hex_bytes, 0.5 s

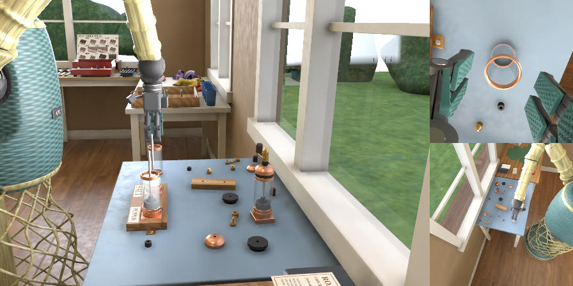R -202 366 1260, 0 100 -1, -3 1 100, 70. Base. Camera 1310, 0 30 95, 100 -1 0

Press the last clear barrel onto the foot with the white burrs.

7FC82489780080080060D800800800
